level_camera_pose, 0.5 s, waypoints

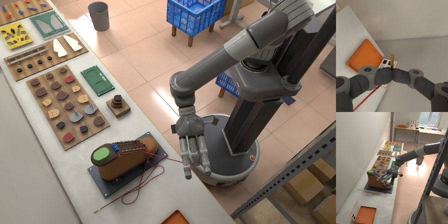R 142 800 333, 21 57 -79, -12 -79 -60, 0, tips 0 -11 159, 30 107 171, 0 8 161, -30 101 173. Base. Camera 1128, 4 82 57, 100 -5 0
R535700333521557421488421440000t500500500i500500500m500500500r500500500 B500500500

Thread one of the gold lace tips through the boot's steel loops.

R546666316534518408436433463000t500503497i500504497m500494496
